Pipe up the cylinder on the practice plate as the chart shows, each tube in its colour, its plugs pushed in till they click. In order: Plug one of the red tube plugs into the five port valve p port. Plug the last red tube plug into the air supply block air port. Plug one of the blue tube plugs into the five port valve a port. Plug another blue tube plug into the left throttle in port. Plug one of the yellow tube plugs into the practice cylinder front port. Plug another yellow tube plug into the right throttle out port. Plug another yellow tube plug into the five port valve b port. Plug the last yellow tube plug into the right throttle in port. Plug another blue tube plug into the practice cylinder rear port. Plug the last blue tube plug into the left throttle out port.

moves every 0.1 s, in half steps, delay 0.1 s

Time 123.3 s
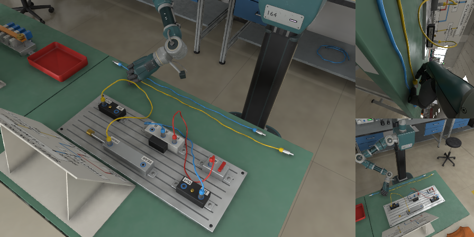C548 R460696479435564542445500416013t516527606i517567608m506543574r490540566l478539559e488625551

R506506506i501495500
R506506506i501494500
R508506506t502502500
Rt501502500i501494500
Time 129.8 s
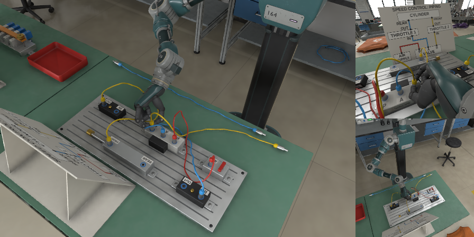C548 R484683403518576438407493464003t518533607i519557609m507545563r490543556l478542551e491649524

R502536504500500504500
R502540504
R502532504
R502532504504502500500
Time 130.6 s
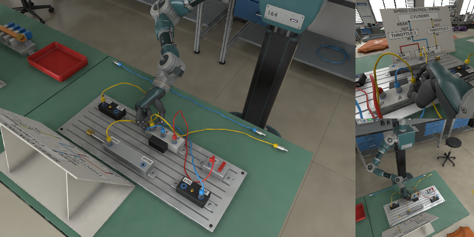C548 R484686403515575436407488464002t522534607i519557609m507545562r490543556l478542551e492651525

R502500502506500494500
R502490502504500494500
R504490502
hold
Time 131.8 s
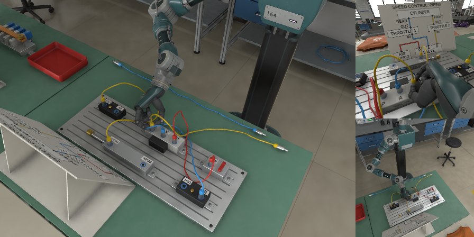C548 R484685403519576438407493464002t519534606i518559607m507544569r490541560l479540555e491649525

R492478540t499496501i499504501m500500502r500500502
R498454544r500500502
R512436539502498500500e481452535
R559446518504490502500e488470512
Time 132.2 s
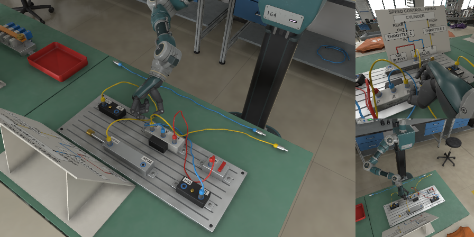C548 R482679411518576438407494464015t517526607i517568608m507543574r490540565l479539559e489644532

R604470496506482502500e497500484
R631490481508476502500e506524462
R635498479508474502500e508530452
R633502479508474504500
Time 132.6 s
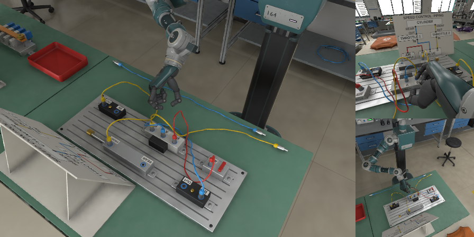C548 R500672412524579443411494454014t517526607i517568608m507543574r490540566l479539559e488643530

R631504479508472504500
R633506479508472502500
R633508479508474502500e525534425
R633510477508474504500e531532419
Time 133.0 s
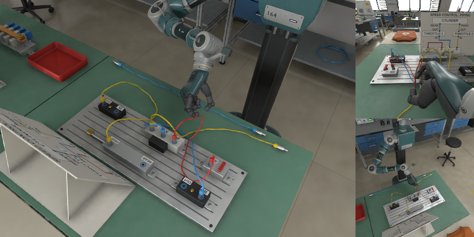C548 R528672407532582453422495437014t517526607i517568608m507543574r490540566l479539559e492651516

R631512477508474504500e537530417
R631518479508474502500e543530420
R629520479508474502500e549528420
R627528479506474504500e555528424
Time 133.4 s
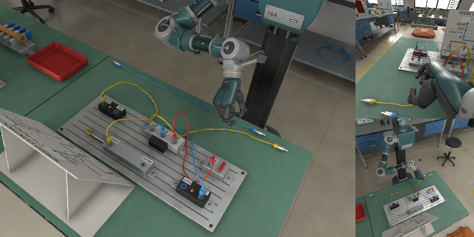C548 R555675403538586465435497424014t517526607i517568608m507543574r490540566l479539559e500658498

R623536479506478504500e559526432
R597542484504486502500
R566542491502492500500
R536536497
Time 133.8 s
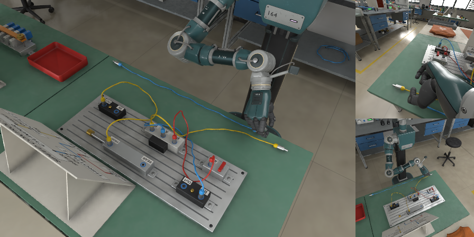C548 R580683399541588475448500415014t517526607i517568608m507543574r490540566l479539559e512663484

R516524499
R504512498
R502504500
hold
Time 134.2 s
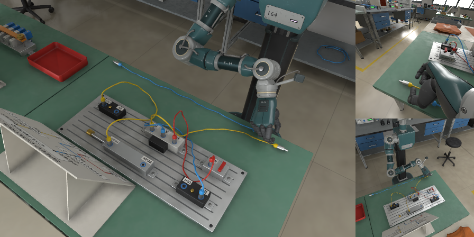C548 R584688398541588475449500414014t517526607i517568608m507543574r490540566l479539559e516666484

hold
R502500500
hold
R502502500
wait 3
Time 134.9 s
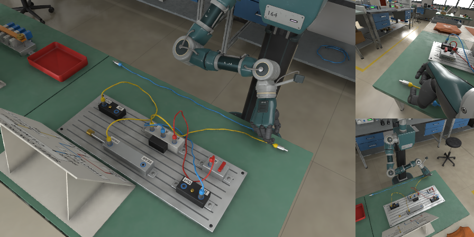C548 R584689398542588475449500414014t517526607i517568608m507543574r490540566l479539559e516666484

R512512490
R521522481500498500500
R523532479
R519534485500498500500e512506492
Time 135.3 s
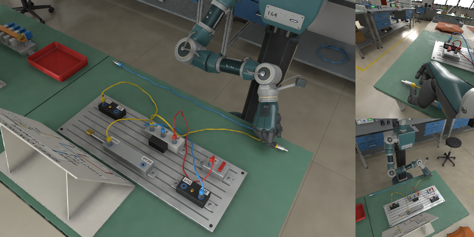C548 R587692395542588476450500414014t517526607i517568608m507543574r490540566l479539559e518667483

R510532494
R504522498
R502516500
R502510500
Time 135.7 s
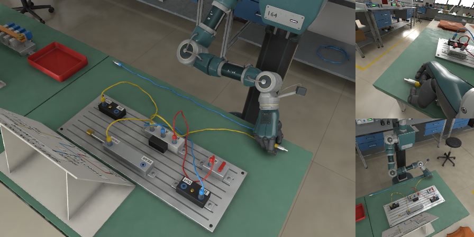C548 R588698394542588476450500413014t517526607i517568608m507543574r490540566l479539559e520668483

hold
hold
R502506502t500505500i500495500
R504506502
R504506504i500495500
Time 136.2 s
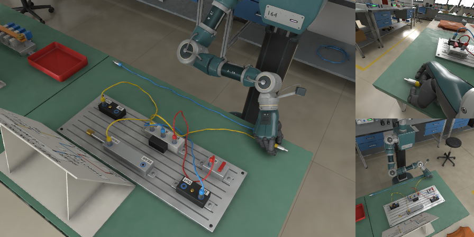C548 R588698394542587476450500413013t517527606i517567608m507543574r490540566l479539559e520669483

R506506506i501495500
Ri501495500
R506506506t500501500i501496500
Rt499502501i500496501
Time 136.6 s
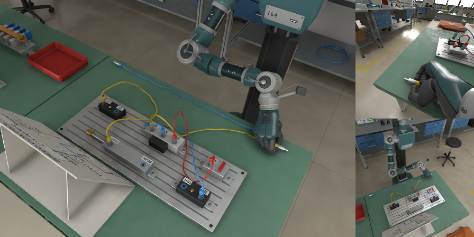C548 R589698395542587476450500413004t518532606i518560607m507543574r490540566l479539559e520669483

Rt500502499i500497498r500500499
Rt501511494i502488493m500500498r500500497l500501498
Rt502520488i504481487m500500497l501500497
Rt502522487i504480486m500500497r500500497l501500497
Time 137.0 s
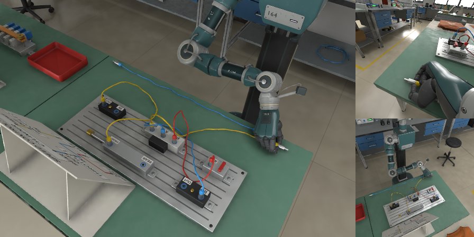C548 R589698395542587476450500413002t518534605i519558606m507543573r490540565l479539559e520669483

Rt503523487i505478486m500500497r500500497l501500497
Rt503523486m500500497r500500497
Ri505478485m500500497r500500497l500500498
Rm500500497r500500497l500500498
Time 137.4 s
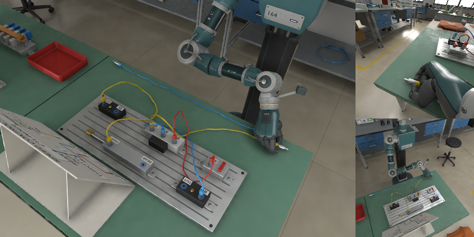C548 R589698395542587476450500413000t518535605i519557607m507543569r490540561l479539555e520669483

hold
R502502502t503521486i505479485m500500497r500501498l500501498
R502490502t502518490i504482489m500500497
R498470504t501515491i503484490r500501498
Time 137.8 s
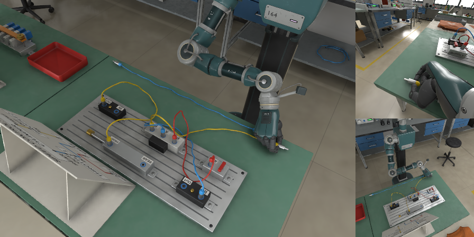C548 R589698395542587476450500413000t518535605i518557607m507544566r490540558l479540553e520669483

R486444509500498502500t501513493i503487492m500501498r499501499l500501499e478478489
R467430517500498506500t501508496i502491495m500501498r499501498e462466490
R439430528501496514500t500505498i501494497l500501499
R412440539503492522500t500506497i501493496m500501499r500501499l500501499
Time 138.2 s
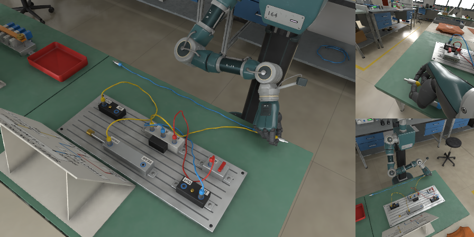C548 R585688397541588476451499413001t518535606i518557608m507544563r490541557l478541551e516665482

R396456548505486532500t500507496i501492495m500501500r500502499
R390472556504484538500t501509495i502491495r500502500e416434551
R390480560504484542500e422432559
R393484564506484542500t501510495i502490494e431434569
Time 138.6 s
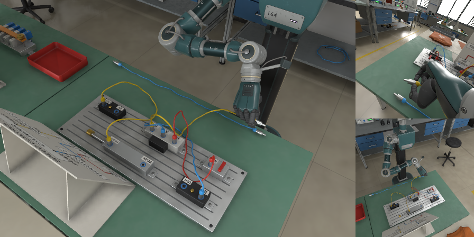C548 R564679407523595481459492409002t518534606i519557608m507545562r490543555l478542550e500654490

R397488568506484542500e441436582
R397490570504484542500e448436592
R397492570504484542500t501508496i501492495e456436602
R397494570506484542500t501505498i501495498e468436609
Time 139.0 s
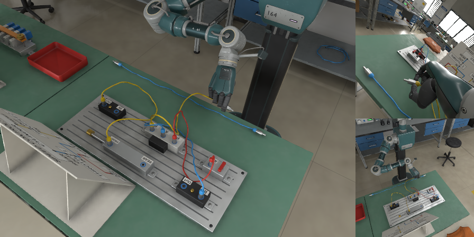C548 R540676421495599485474485405002t518534606i519557608m507545562r490543556l478542550e487640507

R395490566506484542500t501503498i501496498e477432613
R393490562504484542500e489432614
R390486556504486542500e498432612
R386482549504486542500
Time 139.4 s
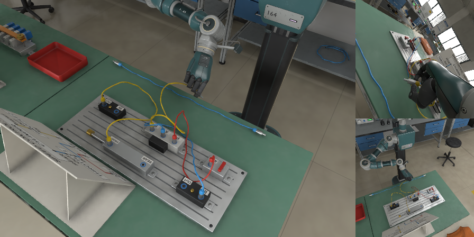C548 R516674435467593487491483402002t518534606i519558608m507545562r490543556l478542550e482627530

R384480541504484542500
R383478529504484540500t500505498i501494497
R379476511504486540500t500506497i501493496
R380474489504486542500t500507497i501492496
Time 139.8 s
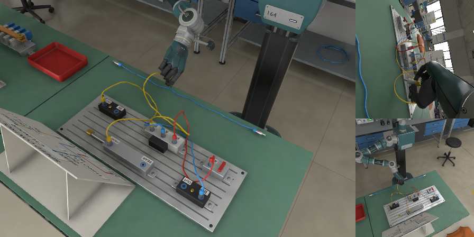C548 R490669444442580485507486401002t518534606i519558608m507545562r490543556l478542550e485614549

R387476461504484542500t500508496i501491495
R396480440504484542500t501509496i502490495
R407494422503486536500t501510495i502490494
R419508417501490528500e481528431
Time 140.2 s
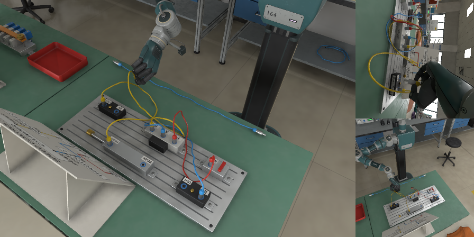C548 R464664437423560480521495402002t518534606i519557608m507545562r490543556l478542550e484614548

R443532432501494518500
R466548455500496510500
R487550479500498504500
R498538494
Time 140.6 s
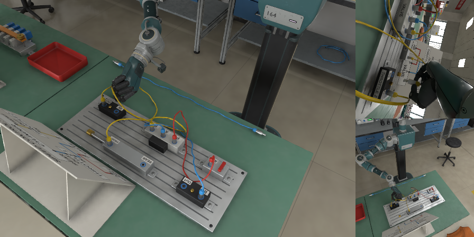C548 R450670423416549476527500404002t518534606i518557607m507545562r490543556l478542550e481620536

R504522498t501509496i502491496
R504508498t500506498i501494498
Rt501505498i501495498
R502500500i501494497
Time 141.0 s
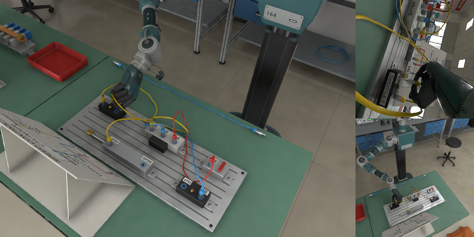C548 R450675422416548476528500404002t517534606i519557608m507545562r490543556l478542550e482623534

Rt501505498i501494497
hold
hold
hold
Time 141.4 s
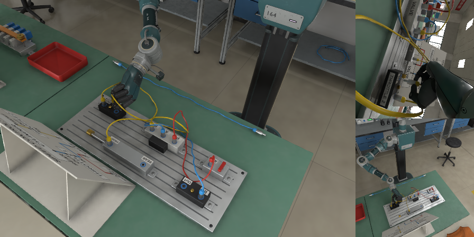C548 R449676422416548476528500404002t518534606i519557608m507545562r490543556l478542550e482623534

hold
R504496502
hold
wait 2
R506500498496500500500
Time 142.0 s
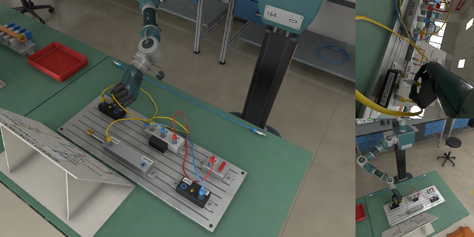C548 R450675422416548476528500404002t518534606i519557608m507545562r490543556l478542550e482623534

R510504498492500498500
R508510500
R504514502
R502514500
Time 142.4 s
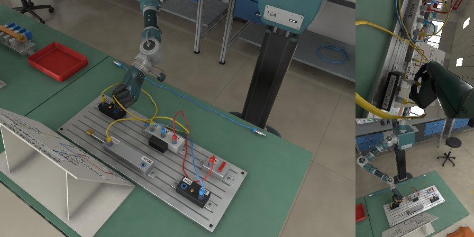C548 R451677422416548474527496404002t518534606i519557608m507545562r490543556l478542550e482624535

R504514500
R502508500
hold
hold
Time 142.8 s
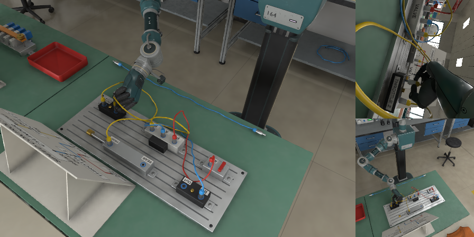C548 R451679422416548474528496404002t517534606i519557608m507545562r490543556l478542550e482626534

hold
R502502500498500500500t501509496i502491495m500499501r500500501l500500501
R498502500t501512494i502488493
R498504502498500500500t501514493i502487492m500500501
R500506502498500500500t502516491i503484490r500500499
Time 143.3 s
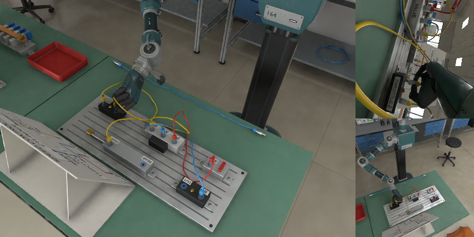C548 R450680422416548474528495404001t517534606i519557608m507545563r490543557l478542551e482626534

R502510504496500500500t502513493i502487492m500501499
R502516504496500498500t502516491i502484490
R502520504494500498500t503518489i502482488
R502524506492500498500t504520488i502480486
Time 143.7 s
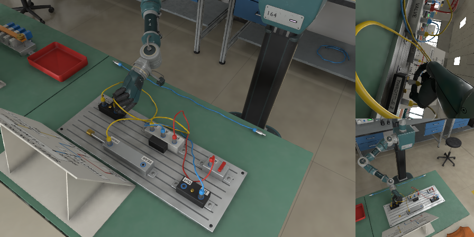C548 R450681422417548472528492404002t517535606i521557608m507546562r490543556l478542551e483627535

R502530508494500498500t505522486i504478484
R502536506496500498500t506524484i505476482
R502534506
hold
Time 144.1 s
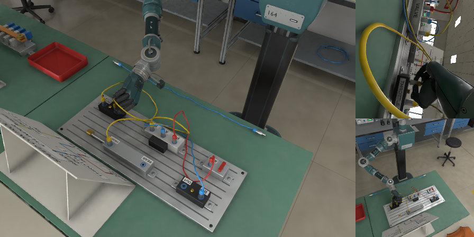C548 R450683422417547469528486405001t514536605i518558608m507546562r490543556l478542551e484631535

hold
R502512504506500500500
R502504502510500502500
R502496502512500502500
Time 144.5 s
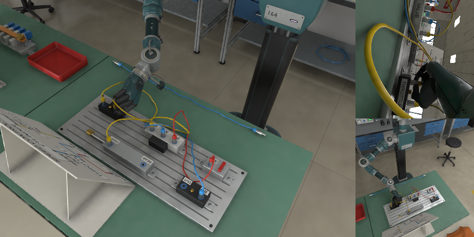C548 R450684422417547470527487405000t513536605i518558608m507546562r490543556l478542551e484631535

R502490500510500502500
R502490502506500502500
Rt506522485i505478484l501500499
Ri505477483
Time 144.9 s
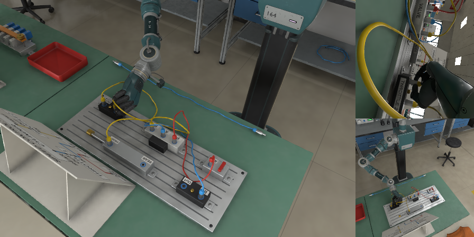C548 R450683422417549473528493404001t515536606i519557608m507546562r490543556l478542551e483628534

Rt505524483i505476482
Rt504519488i504481487
R502496502t501507497i501493497
Rt500499500i499500500
R508496502t500499500i500501500
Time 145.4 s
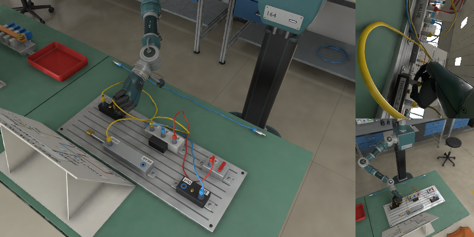C548 R450683422417548473528493404001t515536606i519558608m507546562r490543556l478542550e483628534

R514492505t500498499i500501499
R528486509t500497500i500501499
R539476514t500494500i499506499m500499502r500499502l500499501
R549454514t501493500i499508499m500498506l500498505
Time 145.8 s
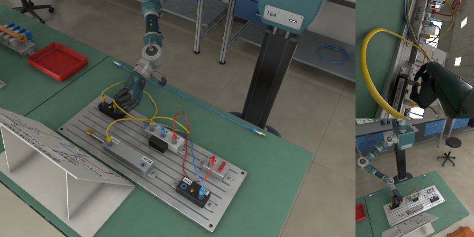C548 R453682423417548473527493404005t515533606i518560608m507546562r490543556l478542550e483628536

R558438512500502494500m500498507r500498506l500499504
R582446503499508480500i500503500m500499507r500499504l501498504e494476500
R604468494497514468500t501500500m499500506l501499504
R613486488496516458500t501500501r500500502l501499504
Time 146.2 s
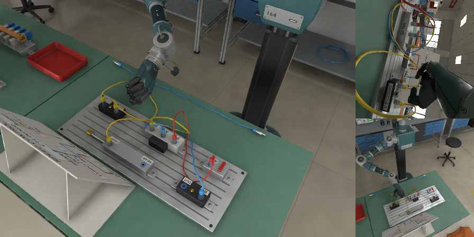C548 R465671426419553475525491403014t516526606i517568608m507543570r490541561l478540555e483623538

R606494490494518454500
R602498492494518452500m500500501r500500502
R602500490494518452500r500500502l500500501
R602502490496520452500r500500502e502526454
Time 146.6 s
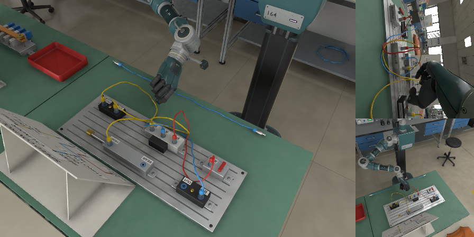C548 R488671423438576481508482402014t517526607i517568608m506543573r490541563l479539559e482627531

R602504490496520452500e504528452
R602506490494518452500r500499501e510532454
R602506490494518452500r500499501e514538457
R602506490494518452500e518542457
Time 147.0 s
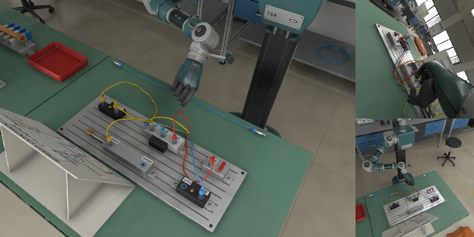C548 R510672421465592484486478403014t517526607i517568608m506543574r490541565l479539559e483634521

R602510490496520452500e522548457
R602512490496520452500e528552461
R602512490494518452500e533554465
R600516490494518454500e537558471
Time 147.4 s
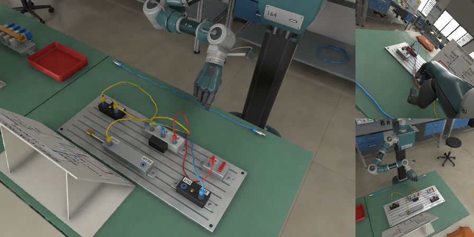C548 R533674419497598483465483408014t517526607i517568608m506543574r490540566l479539559e488644511

R600520490494518454500e545562476
R604528490494518454500e555568482
R604536490496516458500e561570486
R586542491497512470500e554558492
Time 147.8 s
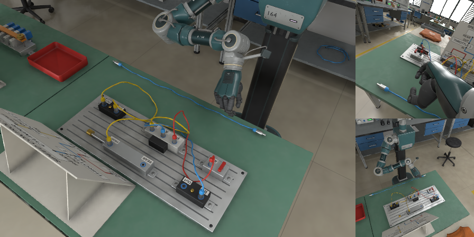C548 R555679416528593476449494414014t517526607i517568608m506543574r490540566l479539559e498657505

R562542494497506484500
R534534497
R516524499
R506512500500500500500
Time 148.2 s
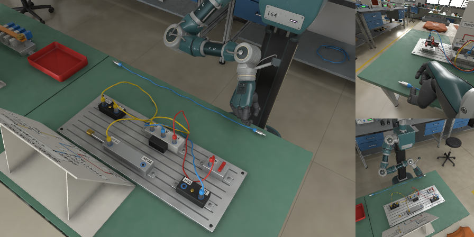C548 R569687415540588473444500417014t517526607i517568608m506543574r490540566l479539559e507667504

R502504500
hold
hold
hold
R512510488
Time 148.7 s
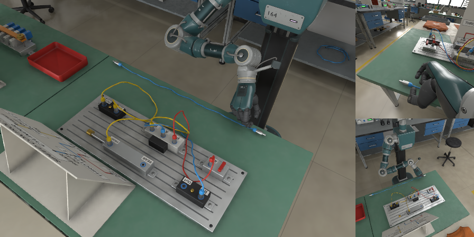C548 R570688415540588473443500417014t517526607i517568608m506543574r490540566l479539559e508667505

R521522479500498500500
R521532479
R515534485500498500500
R510530492
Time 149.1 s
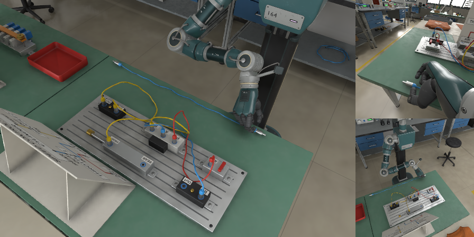C548 R573692411540588473444500417014t517526607i517568608m506543574r490540566l479539559e510669503

R506524498e500500504
R502516500
R500508500
hold
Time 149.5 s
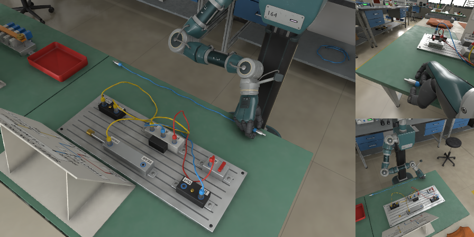C548 R574698410540587473445500417014t517526607i517568608m506543574r490540566l479539559e511670503

hold
Ri500499500
R502504500t500505500i500495500
R502508500
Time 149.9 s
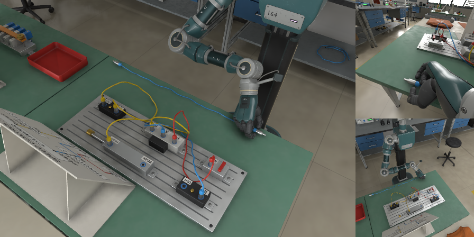C548 R574698410541587473445500417014t518526606i518568608m506543574r490540566l479539559e511670503

R502510500i501495500
Ri500495500
hold
R502508502t499502501i500496501
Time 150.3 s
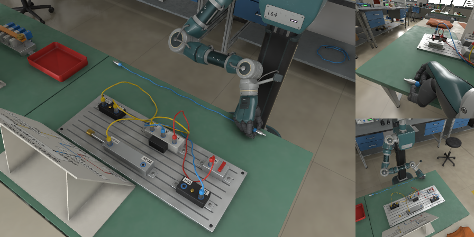C548 R574698410541587473445500417007t518531606i518562607m506543574r490540566l479539559e511670503

Rt499503501i500496501
Ri500496501
Rt499502499i500497499
Rt500512493i502489493m500500498r500501498l500501498
